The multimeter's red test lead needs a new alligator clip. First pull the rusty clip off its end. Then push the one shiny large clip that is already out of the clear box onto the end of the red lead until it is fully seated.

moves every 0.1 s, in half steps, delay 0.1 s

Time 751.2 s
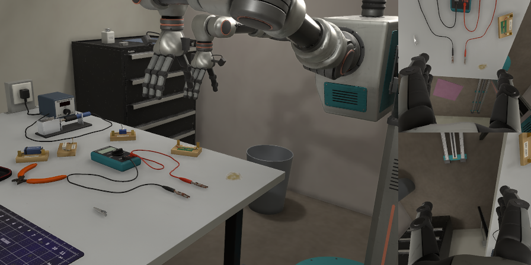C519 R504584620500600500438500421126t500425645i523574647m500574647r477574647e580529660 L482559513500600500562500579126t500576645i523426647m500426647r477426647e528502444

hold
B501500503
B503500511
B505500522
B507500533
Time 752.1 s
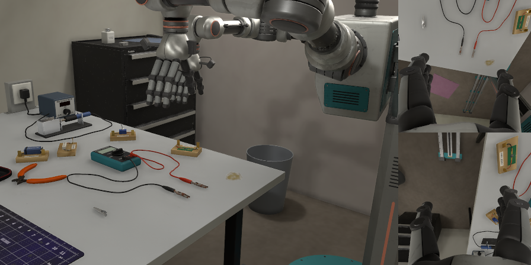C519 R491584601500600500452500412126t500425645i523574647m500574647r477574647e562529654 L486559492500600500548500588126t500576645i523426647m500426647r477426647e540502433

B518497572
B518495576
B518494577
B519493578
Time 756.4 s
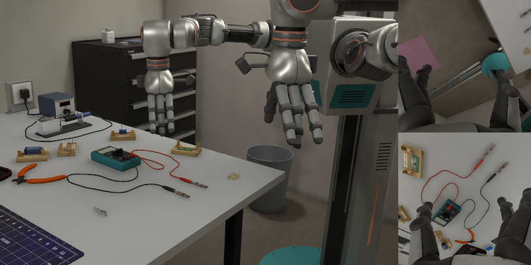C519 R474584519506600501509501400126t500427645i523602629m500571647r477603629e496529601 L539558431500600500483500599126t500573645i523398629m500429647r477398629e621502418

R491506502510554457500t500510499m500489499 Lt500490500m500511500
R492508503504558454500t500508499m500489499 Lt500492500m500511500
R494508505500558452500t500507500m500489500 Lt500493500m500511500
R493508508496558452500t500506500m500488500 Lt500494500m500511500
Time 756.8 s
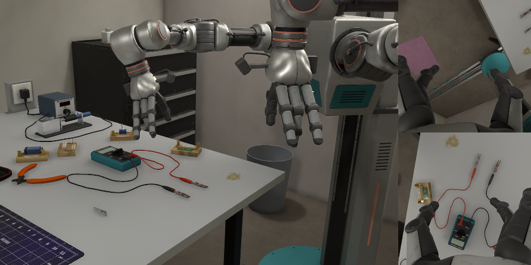C519 R473586519539592497470510405099t500439645i523602629m500556646r477603629e499533592 L539559431500600500483500599100t500561646i523398629m500444647r477398629e621502418

R493510508492558453500t500506500m500487500 Lt500494499m500511499
R492510509486558455500t500507500m500488500e473536569 Lt500493499m500511494
R492510509481558456500t500508500m500488500 Lt500492499m500512490
R495508509478558459500t500509500m500488500 Lt500491499m500513485
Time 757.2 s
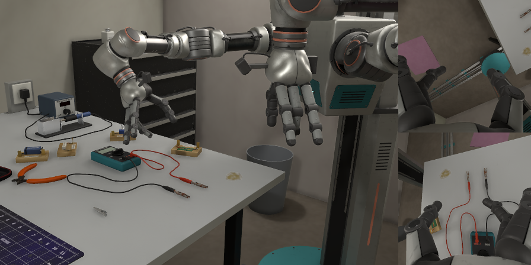C519 R473587520561573468437520425079t500446645i523602629m500542647r477603629e497540599 L539559431500600500483500599078t500554645i523398629m500458644r477398629e621502418

R497508510472560461500t500509500m500488500 Lt500491498m500511489
R499510511469560463500t500510500m500489500 Lt500491494m500509493
R499510511467556467500t500509500m500495500 Lt500491491m500503498
R501506507476538478500t500509500m500496500e512552584 Lt500490488m500503500
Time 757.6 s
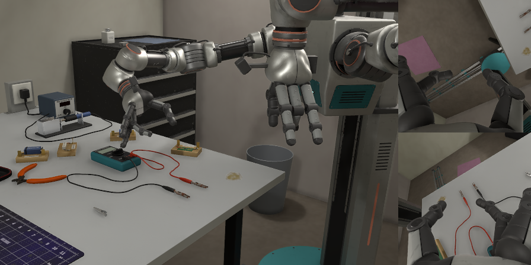C519 R472589521555545430417529453056t500455645i523602629m500529647r477603629e493556626 L539559431500600500483500599054t500544642i523398629m500472631r477398629e621502418

R501504504487518490500t500511500 Lt500488489m500502500
Rt500512500 Lt500490492
R502502499497502500500t500501500m500498500 Lt500496500m500504499
Rt500508498i500498502m500486496r500498502 Lt500496502i500504503m500514494r500504503
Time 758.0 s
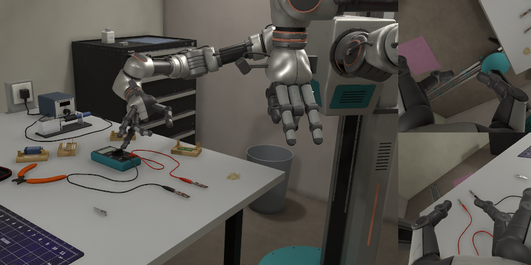C519 R471589522548535420413532462042t500467645i523602629m500526647r477603629e494563637 L539559431500600500483500599039t500530629i523398629m500474631r477398629e621502418

R500500500t500503499i500501500m500499500r500499500 Lt500503500i500499500m500499500r500499500
Rt500506499i500500501m500496499 Lt500498498m500496501
Ri500500499m500507502r500501499 Lm500493503
Rt500502500r500504496 L502506499
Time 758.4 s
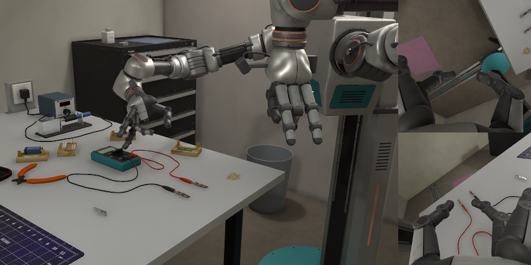C519 R471589522548534419413532462033t500471644i523602630m500521646r477599632e494563637 L539559431500600500483500599036t500530630i523398630m500476630r477398630e621502418

Ri500501499r500504496 L502514499504498502500
Rr500504496 L502524499507498502500
L502534499510498503500e507542487
L500544503512498503500e505556484
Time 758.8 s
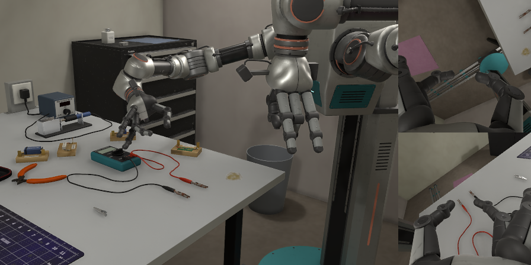C519 R471589522548534419413532462036t500472644i523603629m500526647r477599632e494563637 L539562431499600504482496598036t500528629i523398629m500474631r477398629e622505417

L495552509512500503500e501568482
L488560520515502503500e491576482
L479566532515504503500e484580482
L471568545515508503500e469586483
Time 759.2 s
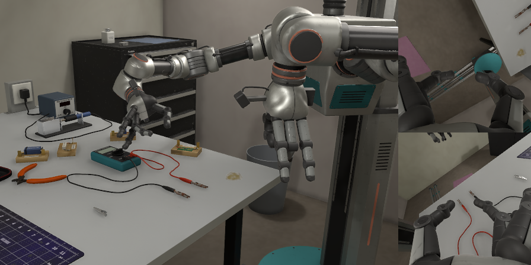C519 R472589522548534419413532462036t500472644i523603629m500526647r477600632e494563637 L537575434496599515483485597036t500528629i523398629m500474631r477398629e622519413

L461568561515512503500e455586487
L451564574514518505500e440580491
L446558587511522504500e424570496
L442548598508526504500e407558504
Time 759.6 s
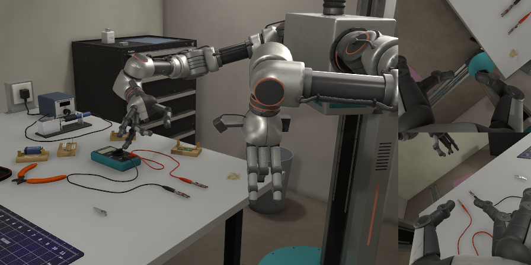C519 R471589521548534419413532462036t500472644i523602629m500526647r477600632e495563637 L528589449496597526494474596036t500528629i523398629m500474631r477398629e612538410

L440538605504530505500e396544510
L444530607499532506500e391524516
L450520605494534505500e392510520
L455512598488534507500e388492529
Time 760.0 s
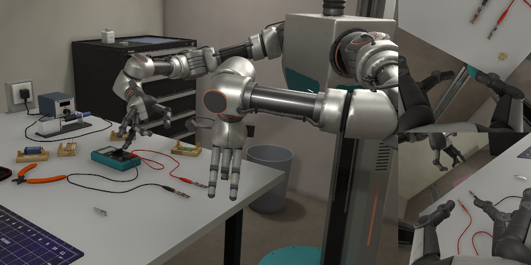C519 R471589521548534419413532462036t500472644i523602629m500526647r477600632e494563637 L515597472500596527517473595036t500528629i523398629m500474631r477398629e590548412

L462508588483532508500e395474531
L468504576481530508500e405464533
L472500562479530506500e414458536
L476498547478526507500e424452539
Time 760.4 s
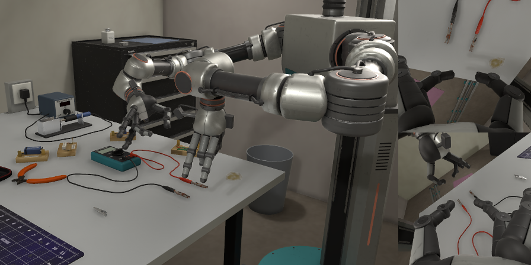C519 R471589522548534419413532462036t500472644i523602629m500526647r477600632e494564637 L507599490500599514541487590036t500528629i523398629m500474631r477398629e566543419

Re501500502 L480498533478522507500e439450535
L483498523479520509500e452448532
L487496515482516506500e460456531
L490496510485512504500e470462526
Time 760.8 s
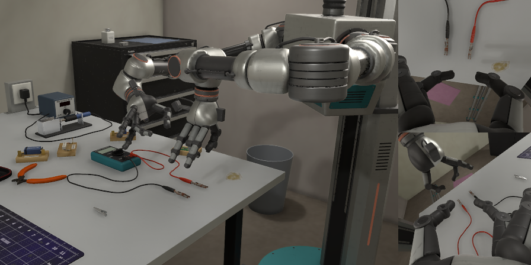C519 R471589522548534419413532462036t500472644i523602629m500526647r477600632e494563637 L503599496496600498556504583036t500528629i523398629m500474631r477398629e552532428

L492496506488508504500e479472519
L496498501492504503500e489486511
hold
L500500500
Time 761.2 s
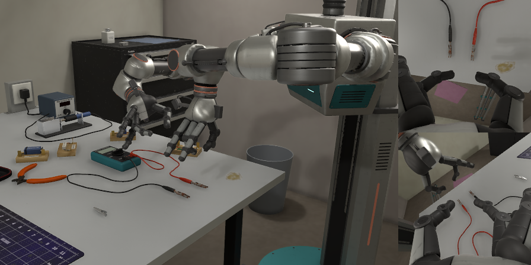C519 R471589522548534419413532462036t500472644i523602629m500526647r477600632e494563637 L501598497493599491560512579036t500528629i523398629m500474631r477398629e547526432

hold
hold
L494528512
L490554520
L489558521
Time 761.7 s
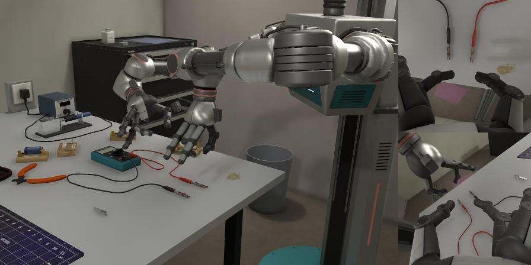C519 R472589522548534419413532462036t500472644i523602629m500526647r477600632e494563637 L501602499493599491560512579036t500528629i523398629m500474631r477398629e546527433

L491548517
L496528511
hold
hold
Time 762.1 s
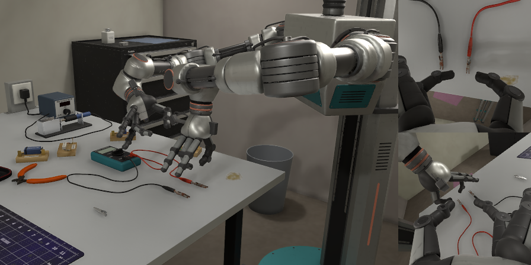C519 R471589522548534419413532462036t500472644i523602629m500526647r477600632e494563637 L499610502493599491560512579036t500528629i523398629m500474631r477398629e541532436

hold
L503514498t500493500m500505500
L506528495500502500500
L509540495m500505500
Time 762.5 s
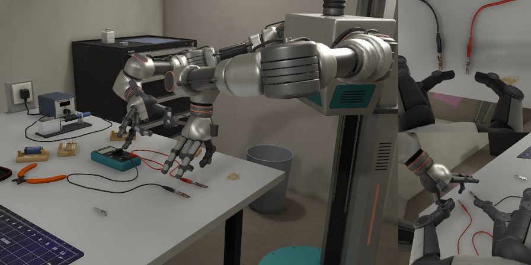C519 R471589522548534419413532462036t500472644i523602629m500526647r477600632e494563637 L499612502493599491560511579031t500526629i523398629m500476631r477398629e541533436

L509544495m500505500
L506538498m500505500e500512497
L502530499t500498500e497506502
L501522502t500497500
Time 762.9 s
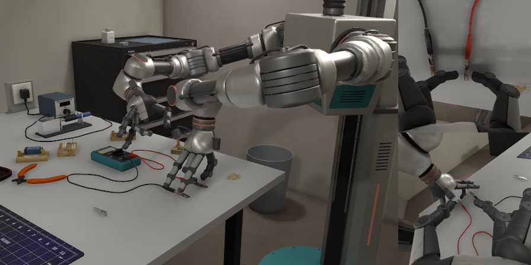C519 R471589521548534419413532462036t500472644i523602629m500526647r477600632e494563637 L501621501493599491561512579021t500521629i523398629m500482631r477398629e541537436

L500516500t500499500
L500508500t500498498i500502502m500506497r500502502
Lt500494497i500506505m500512494r500506505
Lt500491496m500515492
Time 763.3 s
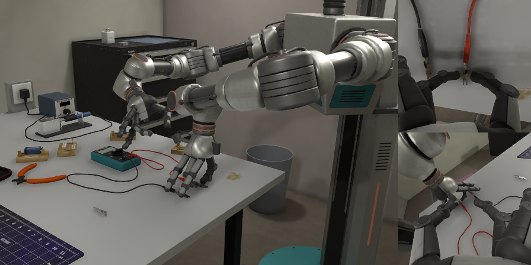C519 R472589522548534419413532462036t500472644i523602629m500526647r477600632e495563637 L501623501493599491561512579015t500519628i523398630m500486629r477398630e541538437

Lt500499501i500498498m500496502r500498498
Lm500491505
L500500500t500503502m500489505
L500504500t500502501m500495502
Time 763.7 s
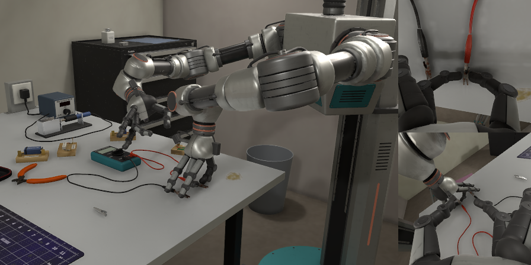C519 R471589522548534419413532462036t500472644i523602629m500526647r477600632e495563637 L501624501493599491561512579012t500516628i523399630m500487630r477399630e541538437

Lt500502501m500499500
Lt500502502
L499504498
hold
Lt500503503
hold
L500504500
L500502500t500497501m500505500
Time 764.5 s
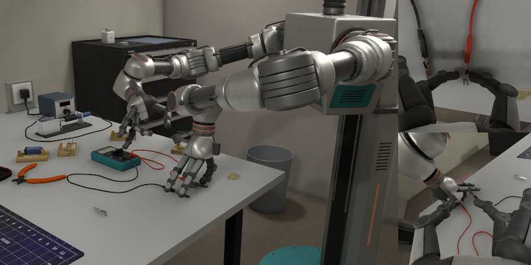C519 R472589522548534419413532462036t500472644i523602629m500526647r477600632e495563637 L501624501493599491561511579015t500517628i523398629m500484630r477398629e541538436

Lt500496501
Lm500505500
Lt500496500m500505500
Lm500505500
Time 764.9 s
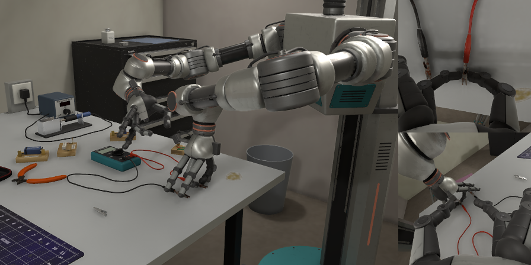C519 R472589522548534419413532462036t500472644i523602629m500526647r477600632e495563637 L501624501493599491561511579007t500514628i523398629m500489630r477398629e541538437

Lt500500499m500503498
Lt500493495i500504503m500514490r500504503
Lt500486490i500506505m500523481r500506505
Lt500483488i500506505m500526479r500506505
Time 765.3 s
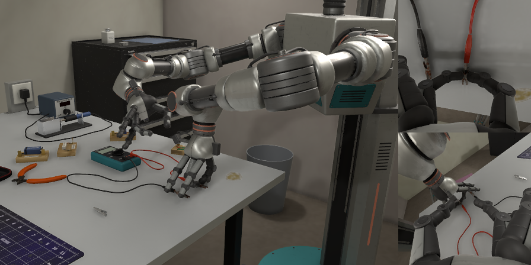C519 R471589522548534419413532462036t500472644i523602629m500526647r477600632e495563637 L501624501493599491561511579004t500513628i523399630m500491629r477399630e541538437

Li500506505r500506505
Lt500482488i500506505m500527479r500506505
Li500507505r500507505
Li500507504r500507504
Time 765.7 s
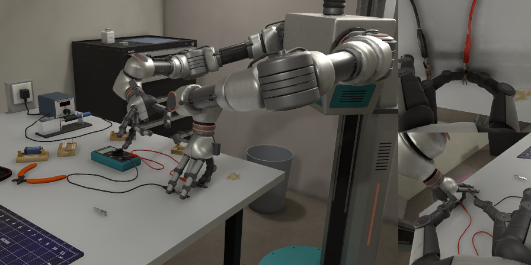C519 R472589522548534419413532462036t500472644i523602629m500526647r477600632e495563637 L501624501493599491561512579003t500512628i523406636m500491630r477406636e541538437

Li500507504r500507504
R502502499t500501501m500497500r500503497 L499500498500502500500i500507504r500507504
R510506497t500504501m500495500 L495486494497508502500i500507504r500507504
R522510493 L490466487492514506500i500507504r500507504
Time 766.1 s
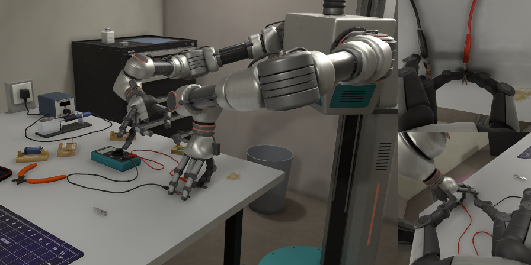C519 R472589521548534419413532462035t500472645i523602629m500525647r477599632e495563637 L501623501493599491562512578003t500512628i523415641m500491630r477415641e541538436

R533514490t500501500m500499500 L485448487487524513500i500506503m500527477r500506503
R540518489t500506498i500498502m500491497r500503498 L483436491483534518500
R540520487t500503500i500501500m500499500r500504497 L481432502483538521500
R539520482t500505499i500499501m500494499r500503497 L479432512483536521500
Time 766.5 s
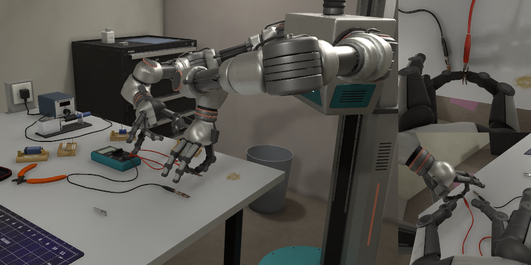C519 R479593519548534419413532462024t500476645i523602630m500518646r477600632e496566639 L497611498479596484574526562003t500512629i523421645m500491630r477421645e542531436

R535522473t500500501i500500499m500503501r500502498 L480444513488530517500
R528520468m500503501r500502498 L486460511491522512500
R521516471i500504497 L494480505495512506500
R511512479i500504496
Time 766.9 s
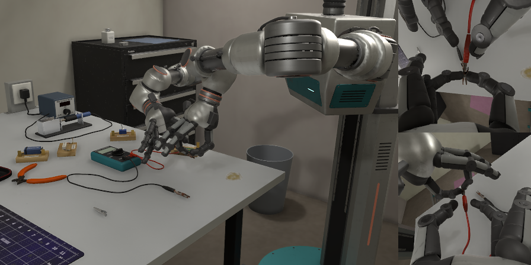C519 R486597513548534419413532462024t500478645i523599632m500520646r477600631e497569637 L493600501465592482581540543003t500512629i523422645m500491630r477422645e542524437

R506508488r500503497
Ri500501499
R500500500
hold
Rt500503500m500497500r500502498
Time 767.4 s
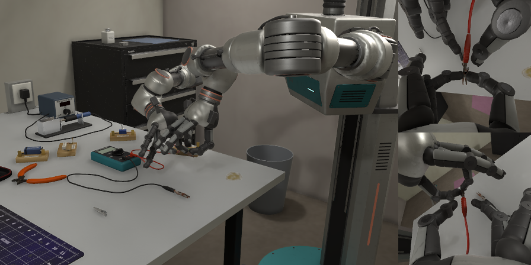C519 R488599511548534419413532462026t500477645i523603629m500521647r477600631e497570635 L493600501464592481581540543003t500512629i523422645m500491630r477422645e542523437

R500500500503504500500t500504499m500496499e495488506
R502500499503506500500t500512496i500496504m500483494r500500499
Rt500505500i500501500m500496500r500503497
R500500500500502500500t500504500m500498501
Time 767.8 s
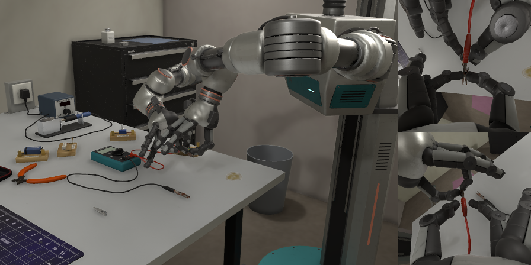C519 R488599511546535418412532465011t500483644i523601630m500512644r477598633e496569636 L493600501464592481581540543003t500512629i523422645m500491630r477422645e542523437

R500500500t500499501i500501499m500506502
Rt500510496i500499501m500484493r500502498
Rt500522489i500496503m500467481r500499501
Rt500529483i500494505m500458470r500496503
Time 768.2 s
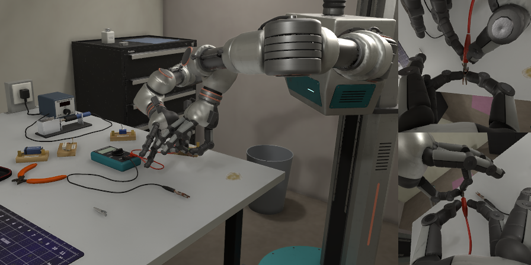C519 R488599511545535418412532465005t500486644i523601631m500510644r477598633e496568636 L493600501464592481581540543003t500512629i523422645m500491630r477422645e542523437

Ri500493505m500462473r500495504
Rt500526485i500494505m500464476r500494505
Rt500521490i500493505m500471483r500493505
Rt500515493i500493504m500479489r500493504
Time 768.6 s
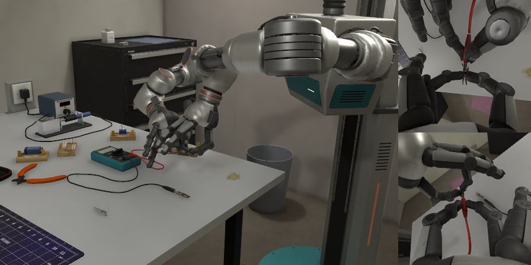C519 R488599511545535418412532465002t500488643i523594636m500508644r477593637e496568636 L493600501464592481581540543003t500512629i523422645m500491630r477422645e542523437

Rt500511495i500493504m500483492r500495503
Ri500493504r500496503
Rt500509496m500486494r500496502
Rt500504499i500499500m500494498r500499500 L498500501501500502500
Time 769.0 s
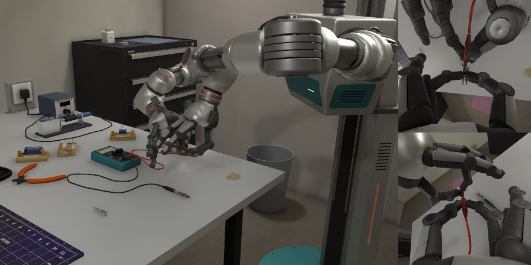C519 R488599511545535418412532465004t500487643i523585642m500509645r477587641e496568636 L493600501464592481581540543003t500512629i523422645m500491630r477422645e542523437

Rt500500499i500504498m500500499r500502499
R502502499t500500499m500500499 L500498500
R502504499t500499501i500518487m500500501r500517487
Rt500505499i500512491m500491498r500512491
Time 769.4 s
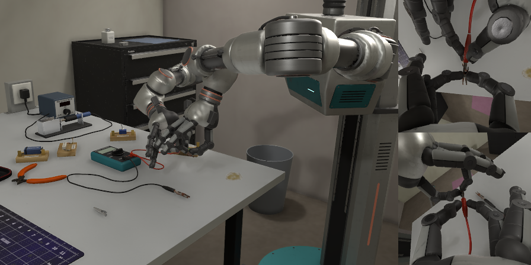C519 R488599511545535418412532465007t500486643i523588640m500511645r477589640e496569636 L493600501464591482581540543003t500512629i523422645m500491630r477422645e542523437

Rt500511496i500503498m500483493r500507495
Rt500517492i500494505m500475486r500499501
Rt500516493i500494505m500476487r500494504
Rt500512495i500493505m500481491r500493505
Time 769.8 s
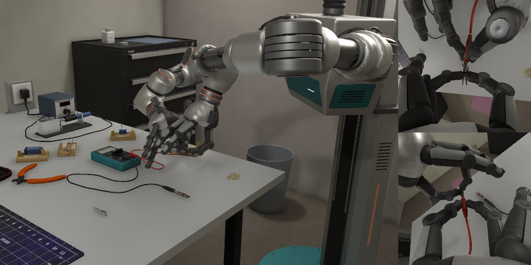C519 R488599511545535418412532465003t500487644i523595636m500509645r477596635e496569636 L493600501464591482581540543003t500512629i523422645m500491630r477422645e542523437

Ri500496503r500495504
Rr500493504
Ri500498501r500495503
Rt500514493i500499501m500478488
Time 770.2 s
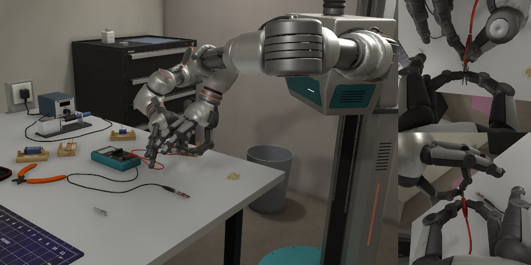C519 R488599511545535418412532465003t500488644i523590639m500509645r477588641e496569636 L493600501464591482581540543003t500512629i523422645m500491630r477422645e542523437

Rt500512495m500481491r500496502 L500500497
Ri500498501r500496502 L502500493
Rt500513494i500499501m500479489r500496502 L504500489
Rt500517492m500474485r500496502 L506500485
Ri500498501m500475485r500496502 L509500483
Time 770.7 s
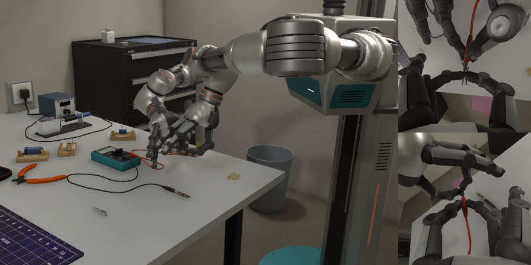C519 R488599511545535418412532465003t500487644i523587641m500509645r477583643e496569636 L493600500464591482581540543003t500512629i523422645m500491630r477422645e543523436

Rt500512494i500499500m500482490 L511500481
Rm500482491r500497501 L513500477e519494488
Ri500498501 L513500475
Ri500496502 L508500484
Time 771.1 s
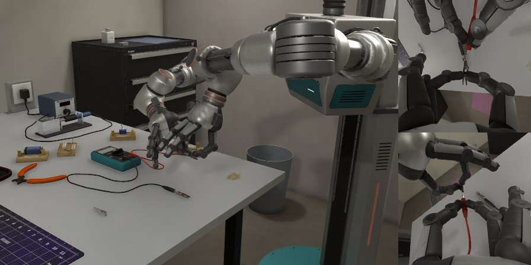C519 R488599511545535418412532465003t500488644i523586641m500508645r477579645e496569636 L496600495464591482581541543003t500512629i523422645m500491630r477422645e547523432

L502500493
hold
Rt500512495i500497502
L499502498
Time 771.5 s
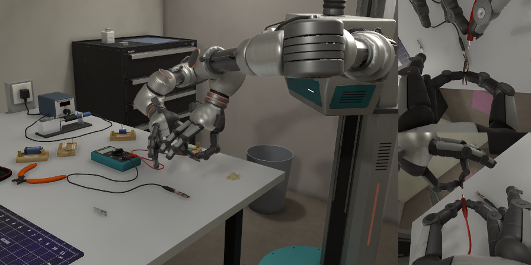C519 R488599511545535418412532465003t500488644i523583643m500508645r477578645e496569636 L497600493464591482581540543003t500512629i523422645m500491630r477422645e549523430

L490514475502500493500
Ri500500499 L478528446506502488500
L469540420508504484500
L465548406510506480500
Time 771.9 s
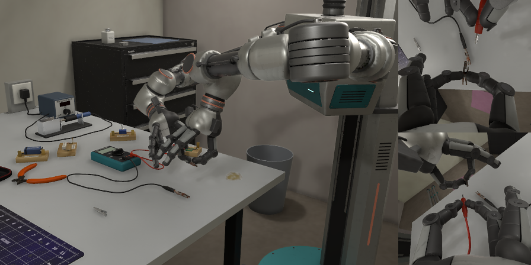C519 R488599511545535418412532465003t500487644i523580645m500508645r477578645e496569636 L494603487468593484583536543003t500512629i523422645m500491630r477422645e553525428

Ri500497501 L462554403510506477500
L463558407508504481500t500482486i500501500m500527478r500501500
L475558436504502489500
L490554470t500485489m500523483
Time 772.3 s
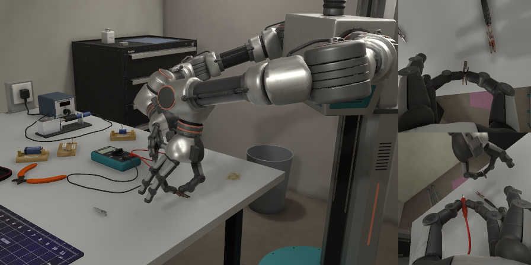C519 R488599511545535418412532465003t500487644i523579644m500508645r477578645e496569636 L487615467483598491589519542003t500512629i523422645m500491630r477422645e559532423

L497536492t500494497i500499500m500510495r500499500
L500516500t500501500m500500501
Lm500499500
Lt500502500m500498500
